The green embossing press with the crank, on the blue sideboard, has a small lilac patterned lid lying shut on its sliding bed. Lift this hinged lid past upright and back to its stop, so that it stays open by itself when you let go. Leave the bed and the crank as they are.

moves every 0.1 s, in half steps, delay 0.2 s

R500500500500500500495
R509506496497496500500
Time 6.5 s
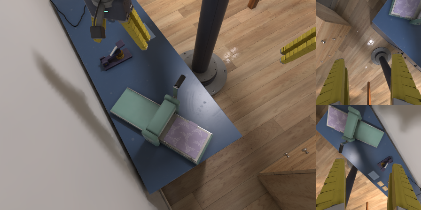C568 R465604346500600500403500526110e548558367 L594612326500600500403500526110e650574388

R525518486496490501484
R542530476492482503500
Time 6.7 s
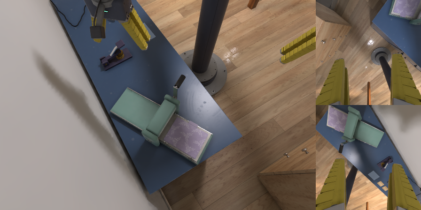C568 R465604346500600500403500526110e548558367 L594612326500600500403500526110e650574388

R553540467490476503473
R562548463488472507500
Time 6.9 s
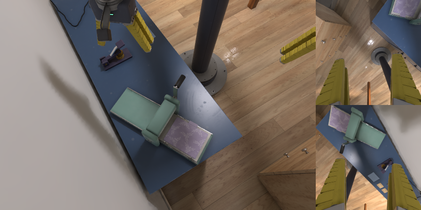C568 R469607344500600498402500521105e550559367 L594612326500600500403500526110e649574388

R568554461488468511482
R562548463490472513500
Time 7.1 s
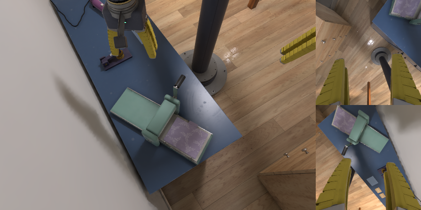C568 R476613339498600492400498508083e559566369 L594612326500600500403500526110e649574388

R543536475492480509500
R532528483493486508500
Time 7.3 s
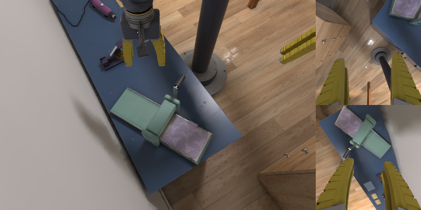C568 R482617336495599489400495499072e563570371 L594612326500600500403500526110e649574388

R529526483493488508500e529552515
R528524481495488506500e516598511
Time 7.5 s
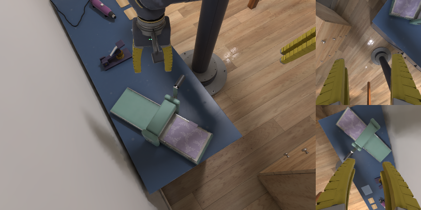C568 R486621333492599486401491493071e569575373 L594612326500600500403500526110e649574388

R517516489498492504500e496608501
R508508497e485582496
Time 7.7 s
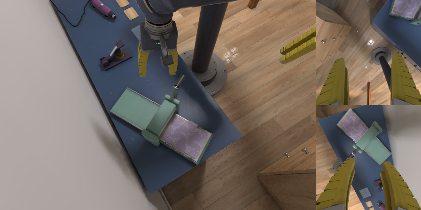C568 R490623331490598483401488489071e572580375 L594612326500600500403500526110e649574388

Re479560496
Re475552494
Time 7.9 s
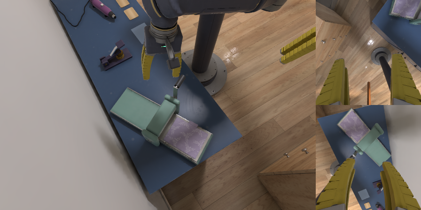C568 R491625330489598483402486487071e572592375 L594612326500600500403500526110e650574388

Re475548494
R497500500500498500487e476544495
